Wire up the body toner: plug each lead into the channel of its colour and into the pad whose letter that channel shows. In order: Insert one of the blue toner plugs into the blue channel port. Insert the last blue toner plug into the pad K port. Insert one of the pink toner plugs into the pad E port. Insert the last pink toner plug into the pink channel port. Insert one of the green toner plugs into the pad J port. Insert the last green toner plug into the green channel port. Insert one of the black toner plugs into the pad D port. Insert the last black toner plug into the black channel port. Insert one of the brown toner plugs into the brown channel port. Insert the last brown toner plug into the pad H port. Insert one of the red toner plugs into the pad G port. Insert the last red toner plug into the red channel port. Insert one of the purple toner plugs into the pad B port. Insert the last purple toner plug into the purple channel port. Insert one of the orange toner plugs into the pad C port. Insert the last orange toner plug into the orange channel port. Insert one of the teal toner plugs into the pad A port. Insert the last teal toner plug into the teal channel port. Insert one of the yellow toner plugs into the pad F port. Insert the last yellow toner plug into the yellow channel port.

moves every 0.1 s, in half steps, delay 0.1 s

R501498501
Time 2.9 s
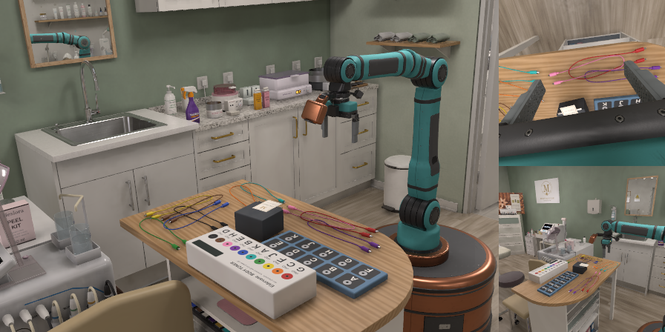C519 R572623662500600500569500428110

E502509
E506533
E513567
E519602
E524627
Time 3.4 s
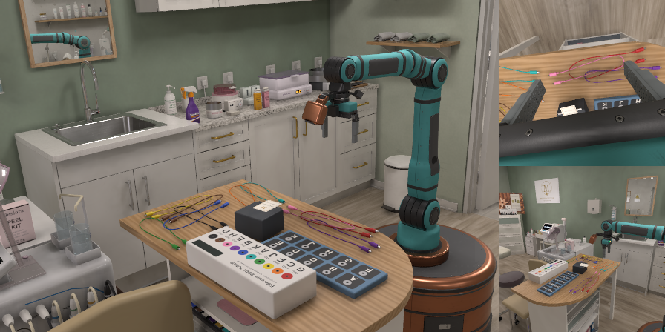C519 R572624662500600500569500428110

E526639
E525634
E521613
E515578
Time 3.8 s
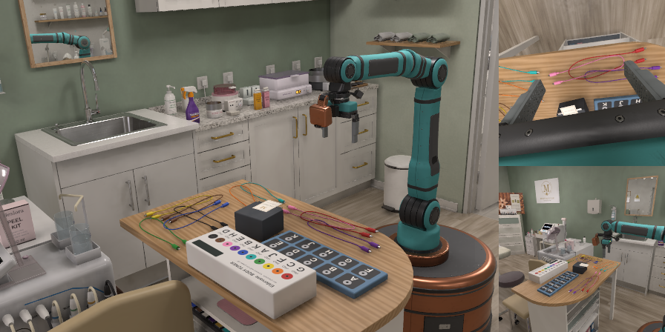C519 R572624662500600500569500428110

hold
hold
hold
hold
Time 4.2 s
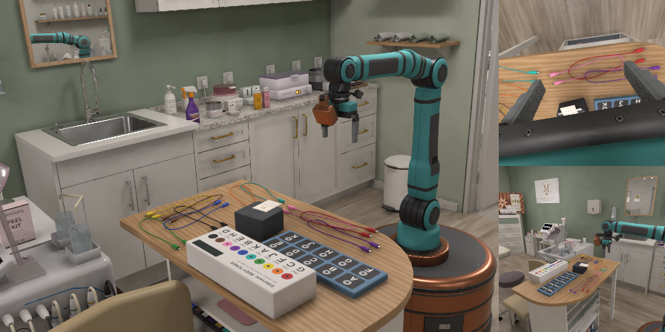C519 R572624662500600500569500428110

hold
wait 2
B503497500
B512488500
B524477500
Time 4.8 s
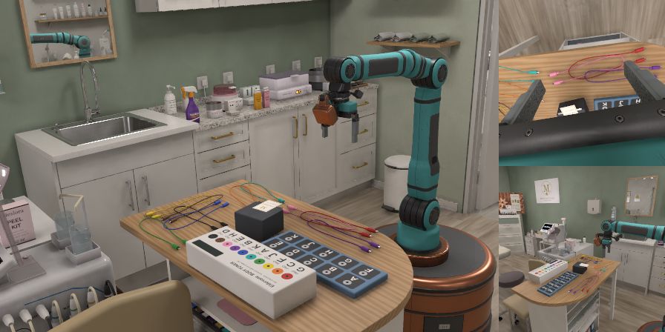C519 R571623662500600500569500428110

B535466499
B541461499
B542459499
B538463500
